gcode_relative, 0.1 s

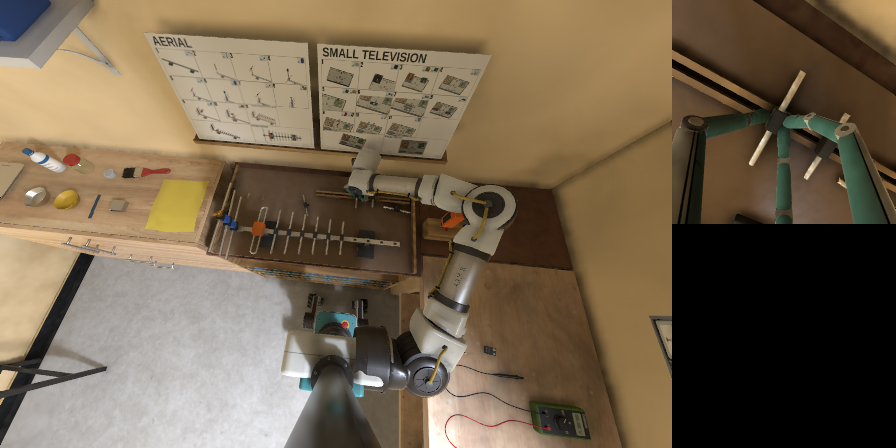R 654 -53 37, 14 0 -99, 0 -100 0, 11, tips 0 -25 200, 5 3 201, -5 3 201. Base. Camera 162 1 934, 36 4 -93, 10 -99 0

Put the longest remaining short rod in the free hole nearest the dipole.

G91 G1 X-7.1 Y-0.7 Z7.3 A0.1 B0.1 C1.5 S15.8
M100 (thumb) 0.0 9.8 -3.7
M100 (index) -11.1 -6.1 -6.8
M100 (middle) 11.1 -6.1 -5.8
